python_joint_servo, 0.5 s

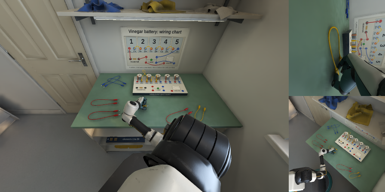R joints 1 14 96 -40 -87 23, 351 -462 852, -42 -55 -72, 79 -61 1, 3, tips 18 33 106, 18 60 108, 6 43 74, -10 40 66, -21 39 60. Torso joints 380. Base. Head -50 45. Camera 51 -66 1484, 44 -54 -72, -77 -64 1
arm.servo_j([0.015, 0.246, 1.681, -0.707, -1.511, 0.394])
arm.gripper.move(0.003)
arm.move_thumb(0.018, 0.033, 0.106)
arm.move_index(0.018, 0.060, 0.108)
arm.move_middle(0.006, 0.043, 0.074)
arm.move_ring(-0.010, 0.040, 0.066)
arm.move_little(-0.021, 0.039, 0.060)
torso.move(0.380)
base.move(0.000, 0.000, 0.000)
head.move(-0.881, 0.785)

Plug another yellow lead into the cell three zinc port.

arm.servo_j([0.013, 0.245, 1.676, -0.703, -1.510, 0.395])
arm.gripper.move(0.000)
arm.move_thumb(0.018, 0.041, 0.102)
arm.move_index(0.019, 0.051, 0.104)
arm.move_middle(0.006, 0.043, 0.071)
arm.move_ring(-0.010, 0.040, 0.063)
arm.move_little(-0.021, 0.039, 0.057)
